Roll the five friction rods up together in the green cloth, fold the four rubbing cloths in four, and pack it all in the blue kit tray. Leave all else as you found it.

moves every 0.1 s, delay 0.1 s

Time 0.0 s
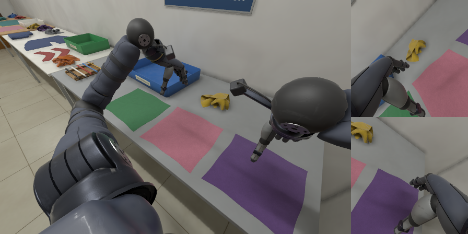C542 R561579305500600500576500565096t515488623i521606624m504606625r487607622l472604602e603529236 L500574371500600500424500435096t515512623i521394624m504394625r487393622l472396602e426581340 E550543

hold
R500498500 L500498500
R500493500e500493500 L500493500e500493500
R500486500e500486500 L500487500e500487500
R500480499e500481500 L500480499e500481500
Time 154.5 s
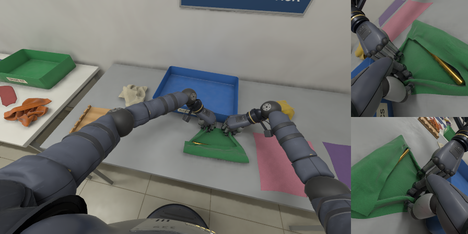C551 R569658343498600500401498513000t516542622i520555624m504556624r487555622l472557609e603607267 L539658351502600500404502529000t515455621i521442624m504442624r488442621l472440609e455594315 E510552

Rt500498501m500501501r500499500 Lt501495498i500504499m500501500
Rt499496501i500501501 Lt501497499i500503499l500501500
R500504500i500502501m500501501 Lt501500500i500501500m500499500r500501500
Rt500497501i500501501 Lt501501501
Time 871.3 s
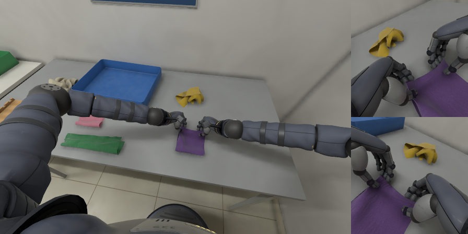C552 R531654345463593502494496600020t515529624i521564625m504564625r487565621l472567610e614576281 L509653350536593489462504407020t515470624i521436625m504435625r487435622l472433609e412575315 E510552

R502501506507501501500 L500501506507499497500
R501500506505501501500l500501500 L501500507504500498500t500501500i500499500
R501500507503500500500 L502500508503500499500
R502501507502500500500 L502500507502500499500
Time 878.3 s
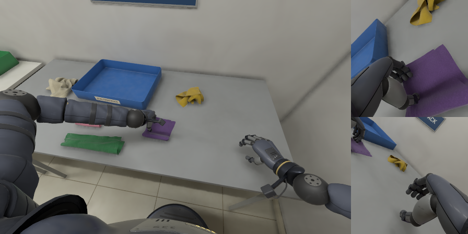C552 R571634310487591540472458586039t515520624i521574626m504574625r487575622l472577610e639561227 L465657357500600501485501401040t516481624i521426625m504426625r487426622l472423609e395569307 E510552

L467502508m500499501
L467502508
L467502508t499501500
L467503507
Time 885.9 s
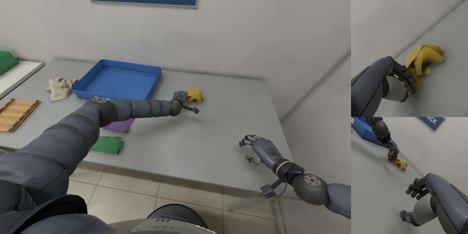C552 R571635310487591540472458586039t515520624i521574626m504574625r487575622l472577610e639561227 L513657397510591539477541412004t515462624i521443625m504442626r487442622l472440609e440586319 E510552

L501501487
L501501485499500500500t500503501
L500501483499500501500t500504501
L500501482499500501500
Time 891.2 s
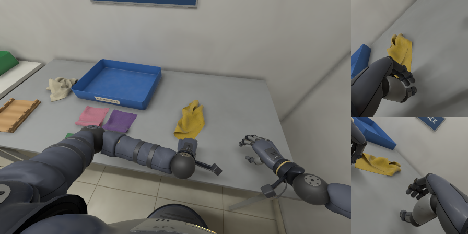C552 R571635310487591540472458586039t515520624i521574626m504574625r487575622l472577610e640561226 L517650317502600508477508403007t515464625i521443625m504442626r487442622l472440609e430604306 E510552

L498499539496499501500e494487509
L499501539497499501500e497488508
L499508535e499493505
L500515529e500498502
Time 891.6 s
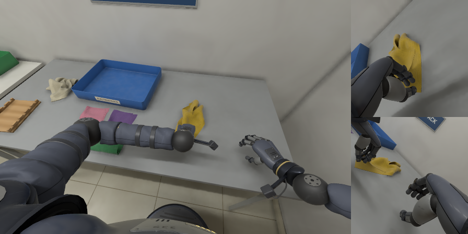C552 R571635310487591540472458586039t515520624i521574626m504574625r487575622l472577610e639561227 L516651334500600503478503402006t515464625i521443625m504442626r487442622l472440609e429599310 E510552

L500518517
L500515506
L500509499
L500503499
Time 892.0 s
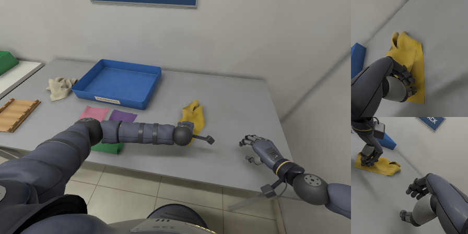C552 R571634310487591540472458586039t515520624i521574626m504574625r487575622l472577610e640561227 L516657338501600503478503403006t515464625i521443625m504442626r487442622l472440609e429600309 E510552

hold
hold
hold
Lt501501500
L500502500
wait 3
L500502498
L500502494
L500502490
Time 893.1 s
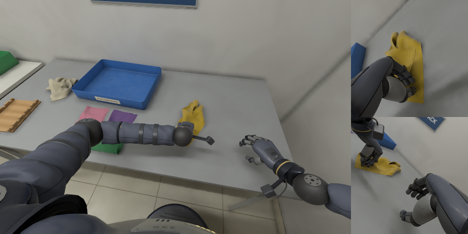C552 R571634310487591540472458586039t515520624i521574626m504574625r487575622l472577610e640561227 L516657338501600504478504403005t515463624i521443625m504442626r487442622l472440609e429600309 E510552

L500502488t501502500
L500502487
L500503486
L500503485t501502501
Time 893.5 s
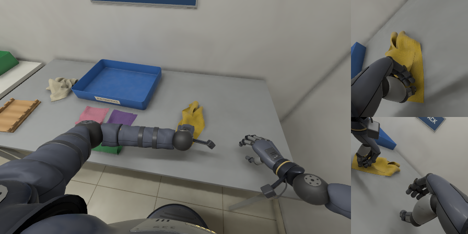C552 R571634310487591540472458586039t515520624i521574626m504574625r487575622l472577610e640561227 L516657333501600504478504403005t515463624i521443625m504442626r487442622l472440609e429602308 E510552

L500503485t501503501
L500503484
L500503483m500500499
L500503483
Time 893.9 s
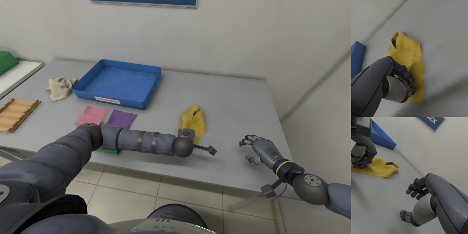C552 R571634310487591540472458586039t515520624i521574626m504574625r487575622l472577610e640561227 L517657327501600504478504403005t516463624i521443625m504442625r487442622l472440609e430604306 E510552

L500503483
L500503482t500504502m500500501
L501503482t500499500i500502499r500505500l500506500
L501504482t500495499i500504499m500501500r500506500
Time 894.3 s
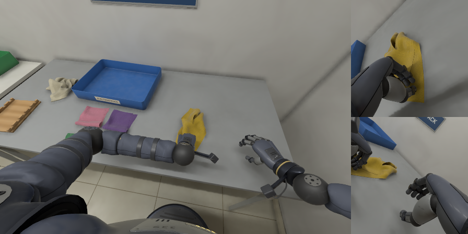C552 R571634310487591540472458586039t515520624i521574626m504574625r487575622l472577610e640561227 L517657320501600504478504403004t515462624i521443625m504442625r487442622l472440609e431607304 E510552

L500504481t501493498i500505499m500502499l500505500
L500503481t500497499i500503499
L500503482t501500500i500502500r500502500l500501500
L500503482t500502501l500501500
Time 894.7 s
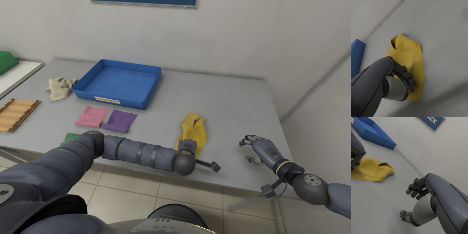C552 R571634310487591540472458586039t515520624i521574626m504574625r487575622l472577610e640561227 L518658313501600504478504403000t515457623i521446624m504444624r487448622l472446609e432609302 E510552

L500503482t500503501i500500501
L500504482
L500504483l500501500
L500504483t500502501m500500501r500501500
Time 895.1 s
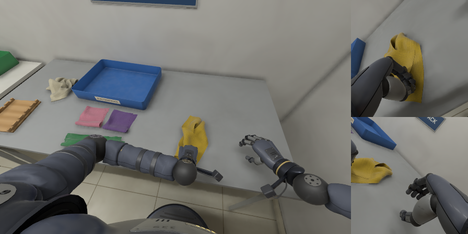C552 R571634310487591540472458586039t515520624i521574626m504574625r487575622l472577610e640561227 L518657306501600504478505403000t515459623i521446625m504444624r487449622l472447609e433612299 E510552

L500504483
L500504484
L500504485l501501500
L500504485m500501500
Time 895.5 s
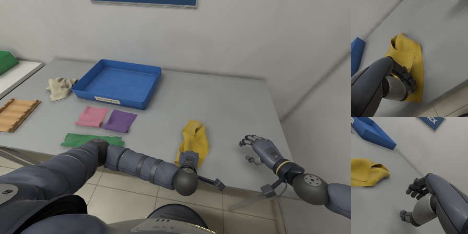C552 R571634310487591540472458586039t515520624i521574626m504574625r487575622l472577610e640561227 L518657300501600504478504403000t515459624i521446625m504444625r487450622l472448609e435614297 E510552

L500503486r500501500
L499503487
L499503488
L499503491
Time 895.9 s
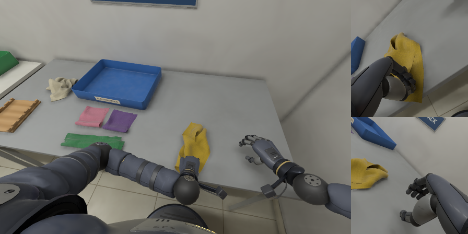C552 R571634310487591540472458586039t515520624i521574626m504574625r487575622l472577610e639561227 L518657295501600504478504403000t515459624i521446625m504445625r487451622l473449609e436616295 E510552

L500503495
hold
hold
hold
R497501491503498501500t500499500i500501500 L499495499500501499500r500499500
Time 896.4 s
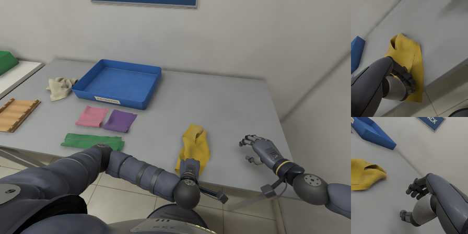C552 R571634310487591540472458586039t515520624i521574626m504574625r487575622l472577610e640561227 L519657293501600504478504403000t515459624i521446625m504445625r487451622l473449609e437617294 E510552

R494503481506496502500m500501500r500501500l500501500 L497486499500502497500t500503501i500498500m500498500r500495500l499496500
R490504473509494503500i500501500 L495476501500504494500t500505500i500495500m500495500r500492500l499492500e487491508
R486506469511493504500t500498500i500501500m500501500r500501500l500502500 L491473503500505492500m500496500r500492500l500494500e479486510
R483508469511493505500 L483475508499505490500t500506500i500494500m500495500r500491500l500492500
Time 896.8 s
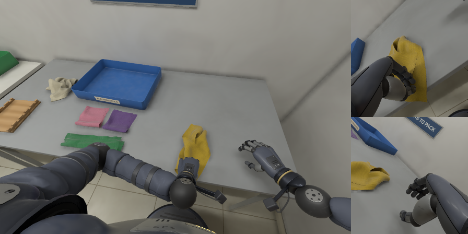C552 R568635301481585548468448579041t515519624i521575626m504575625r487576622l472578610e639561222 L517650293507600504474506404006t515463624i521443625m504442625r487445622l472443609e431613297 E510552

R482509472510494505500i500501500m500501500r500501500 L475479512498506489500l500494500
R482510476509494505500 L470483514498506489500t500504500i500496500m500496500r500495500l500494500
R483510480508495505500i500501500e498515512 L469486516498505490500t500504500i500497500m500497500r500497500l500495500e439467494
R484510482508495504500e497516514 L469488516498505491500i500497500r500497500e441462491
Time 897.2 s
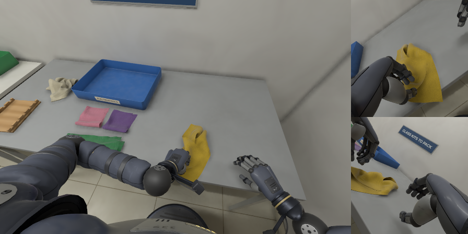C552 R560639290470576558466435568044t514517624i521576626m504576626r487577622l472579610e639567224 L507642298523597500467508406016t515469624i521438625m504437625r487437622l472436609e407602296 E510552

R485510484507495503500t501499500m500501500r500501500l501501500 L469489517499505491500t500503500i500497500m500497500r500497500l500497500e443459484
R484511485507496503500 L468489517499505490500e447457477
R483511486507496504500i500501500 L468489517498505490500t500503500i500497500m500497500r500498500l500497500
R482513487508495505500 L468489517497505489500i500498500
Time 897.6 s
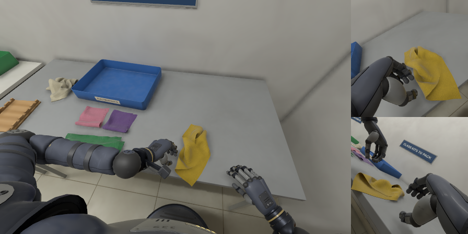C552 R553643283462567564466426558045t515517624i521577626m503577626r487577622l473580610e636576230 L494637305536593496461511408023t515472624i521434625m504434625r487434622l472432609e383583287 E510552

R481514488508495505500t500499500r500501500 L469489518496505488500t500503500i500498500m500498500r500498500l500498500
R478516489508495505500 L469489518494506488500
R478516490507496505500 L471488518494505488500
R485511494504498503500 L482491512496502491500
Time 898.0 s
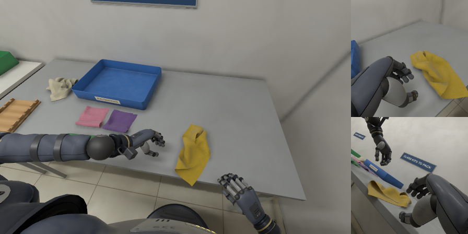C552 R544649278452555568469417546046t515516624i521577626m503577626r487578622l473580610e630589236 L480631313550585487456512411028t514475624i521432625m504432625r487432622l472430609e371566275 E510552

Le496499491
Le499509493
Le500510494
Le499508494
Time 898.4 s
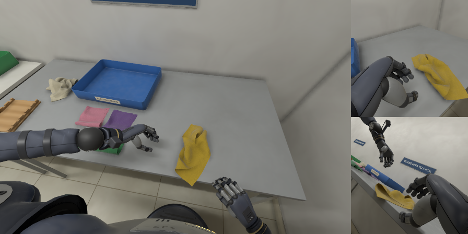C552 R541651277451553569470415544046t515516624i521577626m503577626r487578622l473580610e629591237 L478630314555582484456512411028t514475624i521432625m504432625r487431622l472430609e370567272 E510552

Le500510493
hold
Le500509493
Le500512491
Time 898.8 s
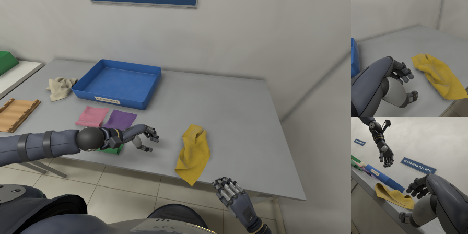C552 R541651277451553569470415544046t515516624i521577626m503577626r487578622l473580610e630591237 L478630314555582484456512411028t514475624i521432625m504432625r487431622l472430609e370571269 E510552

Le500512491
Le501512491
Le501513490
Le502515489
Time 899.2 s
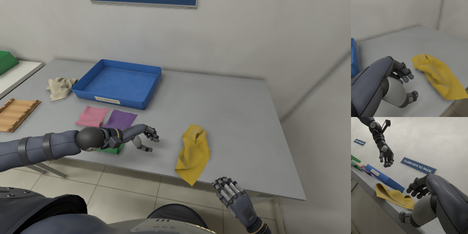C552 R541651277451553569470415544046t515516624i521577626m503577626r487578622l473580610e629591237 L478630314555582484456512411028t514475624i521432625m504432625r487431622l472430609e370576265 E510552

Le503517488
Le504519486
Le505521485
Le507523483
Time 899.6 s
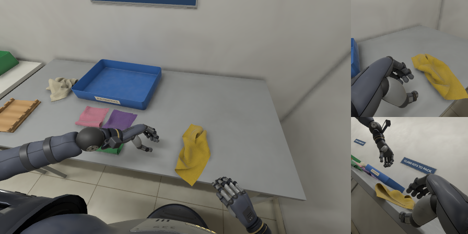C552 R541651277451553569470415544046t515516624i521577626m503577626r487578622l473580610e629591237 L478630314555582484456512411028t514475624i521432625m504432625r487431622l472430609e372584259 E510552

Le510526482
Le513529480
Le516532479
R495504498502499501500m501501500l500501500 L495498503499502497500t501501500i500498500m500499500r500498500l500498500e509517485
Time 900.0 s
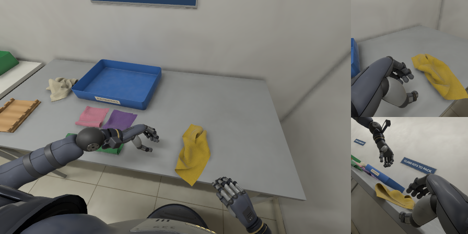C552 R541651277451553569470415544046t515516624i521577626m503577626r487578622l473580610e629591237 L478630314555582484456512411028t514475624i521432625m504432625r487431622l472430609e377597251 E510552

R484513495505497503500 L483494510496504492500e494490497
R474520494507495505500i500501500m500501500 L473491518494504488500t500502500i500498500m500498500r500498500l500497500e488480502
R470522496508495506500 L471491521493504487500m500498500e495491502
R474519498507496505500 L476492517494504488500t500502500i500499500m500498500r500499500
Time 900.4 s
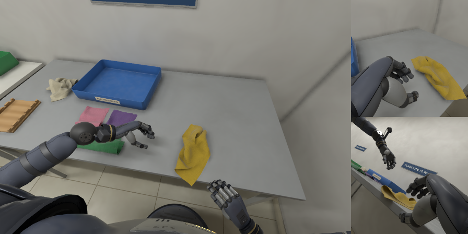C552 R533657275444545570472411535047t515516624i521578626m504578626r487578622l473581610e620603241 L470627319564573476453513412031t515476624i521430625m504430625r487429622l472427609e375593250 E510552

R482514499505497504500 L484493511496504491500
R490509499 L492495505497502494500
hold
R500501500500499500500
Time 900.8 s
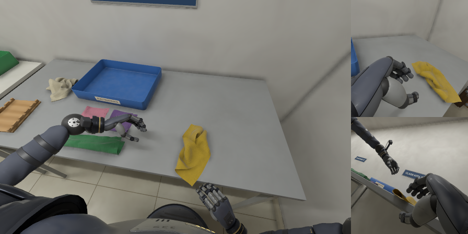C552 R526662275440537571476407529047t515516624i521578626m504578626r487578622l473581610e614609243 L464624323571564470451513414034t515478624i521429625m504429625r487429622l472426609e377596249 E510552

R500500500 L500500500
R500500500500500500500
R498499502i500499500m500499500l500499500
R494497508
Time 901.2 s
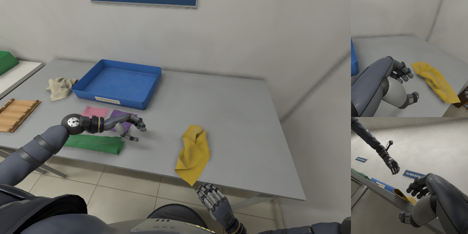C552 R526662275439537570476407529047t515516624i521578626m504578626r487578622l473581610e614609243 L464624323571564469451513414034t515478624i521429625m504429625r487429622l472426609e377596249 E510552

R490496512t500503500i500498500r500499500l500498500
R489496514500501499500t500508499i500496499m500498499
R490496513t500501500i500499500m500499500r500498500l500498500
R491498511500500500500t500506500i500496500m500497500
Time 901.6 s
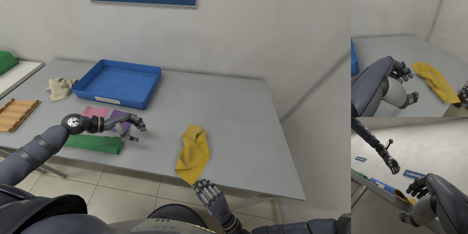C552 R522661280440538571475407529040t515521624i521575625m504576625r487577622l473579610e613610246 L464624323571564469451513414034t515478624i521429625m504429625r487429622l472426609e377596249 E510552

R493499509t500499500i500500501m501500500r500497500l500498500
R494499509t500506499i500497499m500498499
R494499509t500499500i500499500m500499500r500497500l500498500
R493499510t500505500i500496500m500498500
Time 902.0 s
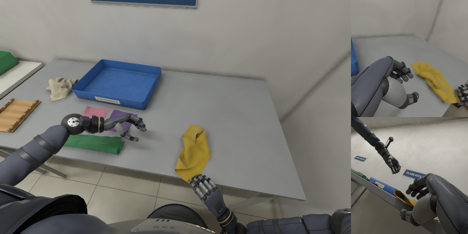C552 R519660284440538571476407529035t515523624i521573625m504575625r487574622l473576610e611610248 L464624323571564470451513414034t515478624i521429625m504429625r487429622l472426609e377596250 E510552

R494499508t500500501i500498501m500496501r500497500l500497500
R497499503t500503500i500498500m500499500
R500499500t500500501i500498500m500498500r500498500l500499500
R501499499t500502500i500497500r500497500l500497500
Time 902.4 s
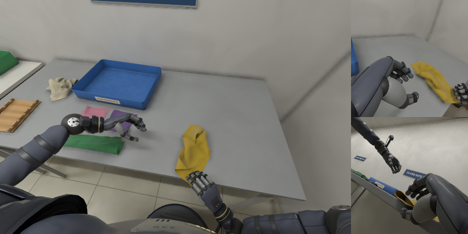C552 R517660287440538571476407529031t515525624i521570626m504572625r487571622l473574610e610611249 L464624323571564469451513414034t515478624i521429625m504429625r487429622l472426609e377596249 E510552

R501499499t500507499i500495499m500497500r500496500l500495500
R500498499t500502500i500498500m500495500
R500498499t500503499i500497499m500499499r500496500l500495500
Rt500500501i500499500m500498500l500497500
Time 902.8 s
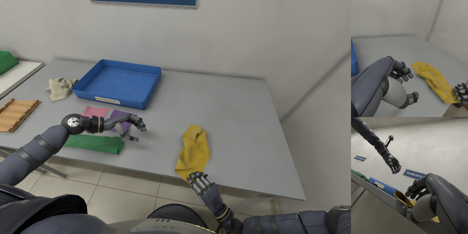C552 R517659286440538571476407529023t515529624i521566625m504568625r487567622l473569610e611610249 L464624323571564469451513414034t515478624i521429625m504429625r487429622l472426609e377596249 E510552

R501499499t500503500i500496500m500496500r500495500l500496500
R501499499
R501499499t500504500i500496500m500495500r500497500l500497500
R501500498m500496500
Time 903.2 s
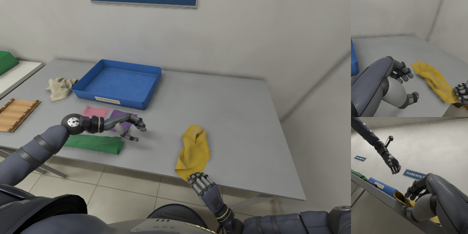C552 R517659286440538571476407529017t515531624i521562625m504564625r487562622l472564610e611610248 L464624323571564469451513414034t515478624i521429625m504429625r487429622l472426609e377596249 E510552

Rt500504499m500499500r500496500l500496500
Rt499501500i500498500m500498500r500497500
Rt499503500i500496500m500496500r500495500l500494500
Ri500496500r500495500l500494500
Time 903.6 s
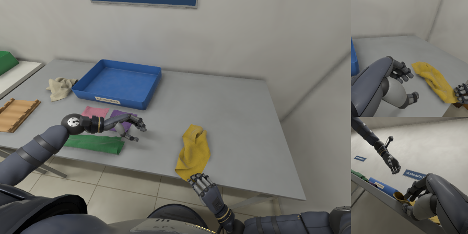C552 R517659286440538571476407529011t515535624i521560625m504561625r487558622l472560610e611610248 L464624323571564469451513414034t515478624i521429625m504429625r487429622l472426609e377596250 E510552

Rt500504500i500496500m500495500r500495500l500494499
Rt500504500i500496500m500495500r500494500l500494499
Rt500504500i500495500m500495500r500494500l500494500
Rt500504500i500495500m500495500r500494500
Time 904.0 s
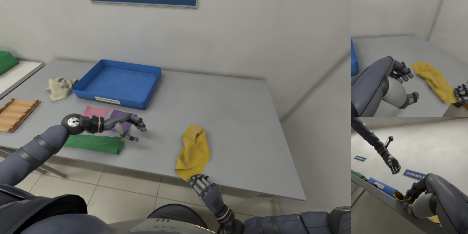C552 R517659286440538571476407529001t515539624i521554625m504555625r487551622l472552609e611610248 L464624323571564469451513414034t515478624i521429625m504429625r487429622l472426609e377596249 E510552

Rt500505500i500494499m500495500
Rt500507500i500493499m500494500
Rt500505499i499496499m500498499
Rt501513495i499492497m500495497
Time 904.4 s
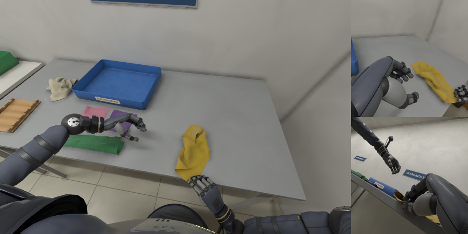C552 R517659286440538571476407529000t515538626i522553626m504552627r487547622l472549609e611610248 L464624323571564469451513414034t515478624i521429625m504429625r487429622l472426609e377596249 E510552

Rt502521492i498488495m500493496
Rt502524491i499488495m501492496
hold
hold
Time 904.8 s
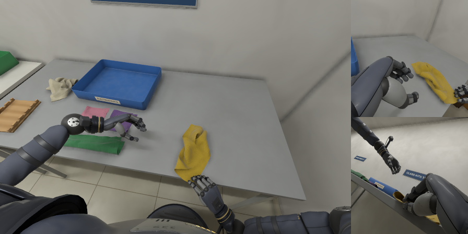C552 R517659286440538571476407529000t515539626i522549625m504551626r487547622l472549609e611610248 L464624323571564469451513414034t515478624i521429625m504429625r487429622l472426609e377596250 E510552

hold
hold
hold
R501491503498501499500e506493504
R502481508496501497500
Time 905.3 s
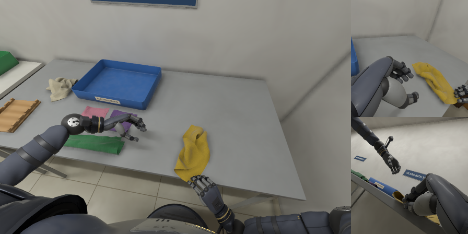C552 R517657286441539571475408530000t514540625i522548625m504551626r487547622l472549609e612609249 L464624323571564469451513414034t515478624i521429625m504429625r487429622l472426609e377596250 E510552

R503472513495502496500
R504468517494502495500
R504466519494502495500
R504467522494502496500
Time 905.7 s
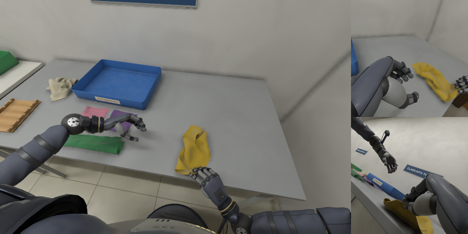C552 R519645293446549568470413538000t514540625i522548625m504551626r487547622l472549609e620600249 L464624323571564469451513414034t515478624i521429625m504429625r487429622l472426609e377596250 E510552

R504470525495502497500
R504472527495502497500
R505474528496502497500e508481509
R505476529496502497500
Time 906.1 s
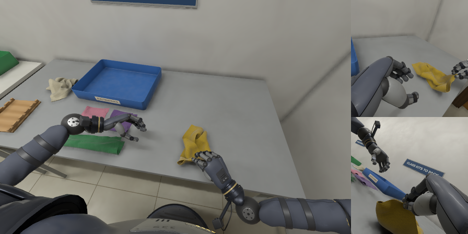C552 R521633304450557566466418546000t514540625i522548625m504551626r487547622l472549609e625591251 L464624323571564469451513414034t515478624i521429625m504429625r487429622l472426609e377596250 E510552

R505477530496502497500
R505478531496502497500
R505477531496503497500
R505477530496503497500e503481515
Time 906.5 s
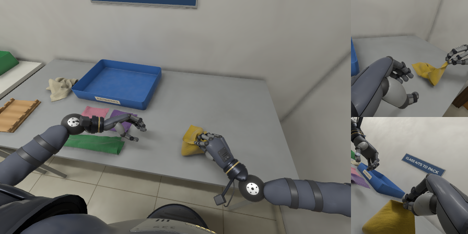C552 R523623318455563564464422552000t514540625i522548625m504551626r487547622l472549609e627584256 L464624323571564469451513414034t515478624i521429625m504429625r487429622l472426609e377596249 E510552

R505476529496502497500e502477517
R505475529496502497500e502476516
R505472527496503497500e501474516
R504470524495503497500
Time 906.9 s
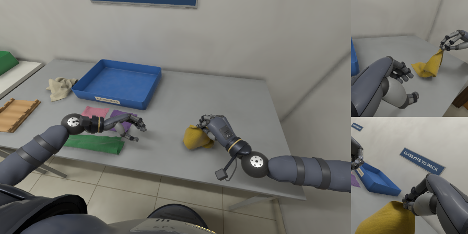C552 R525612330460569561463427558000t514540625i522548625m504551626r487547622l472549609e628574263 L464624323571564469451513414034t515478624i521429625m504429625r487429622l472426609e377596249 E510552

R504468521495502497500 L500500500
R503467519496502498500
R503466518497502498500e499467511
R504466518497501498500e498466509
